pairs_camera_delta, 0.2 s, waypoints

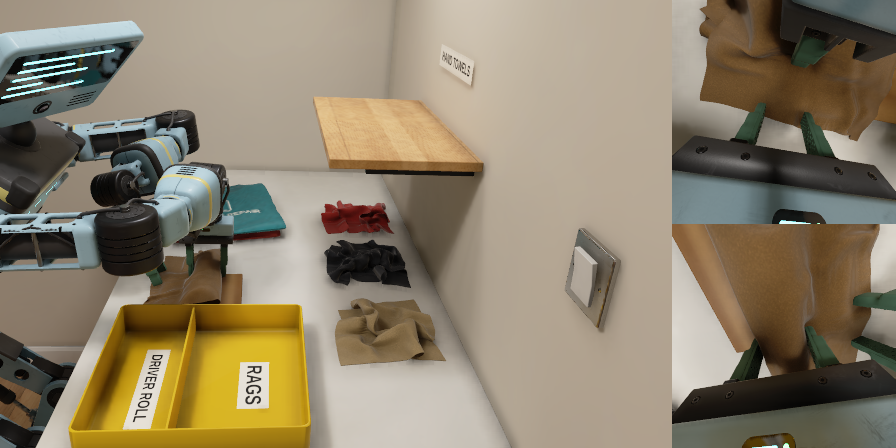R -280 100 1328, -7 92 39, -99 -2 -12, 57. L -386 106 1322, 30 86 42, 11 41 -91, 50. Base. Camera 661, 5 -92 -40

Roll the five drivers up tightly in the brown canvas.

R: position x=+5 y=+0 z=+1 rotation rx=+0.3 ry=-0.1 rz=-0.4 grip=+1 | L: position x=-1 y=+5 z=+3 rotation rx=+0.4 ry=+0.3 rz=+0.8 grip=+1 | base forward=+1 left=-1 turn_left=+0.0
